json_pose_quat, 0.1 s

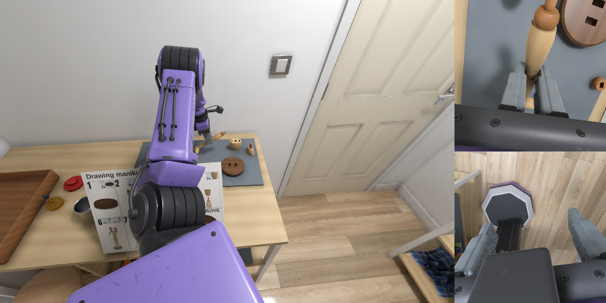R 435 -300 371, 0 0 -100, 0 -100 0, 94. L 320 685 113, 18 -14 -97, -38 -92 6, 16. Base. Head 62 47. Camera 88 71 722, 32 61 -73, 88 -47 0
{"right": {"position": [0.435, -0.300, 0.371], "rotation": [0.000, -1.000, 0.000, 0.000], "gripper": 0.094}, "left": {"position": [0.320, 0.685, 0.113], "rotation": [0.051, 0.976, -0.187, 0.101], "gripper": 0.016}, "base": [0.000, 0.000, 0.000], "head": [1.082, 0.813]}

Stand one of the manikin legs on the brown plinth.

{"left": {"position": [0.322, 0.655, 0.135], "rotation": [0.085, 0.954, -0.173, 0.230], "gripper": 0.000}}
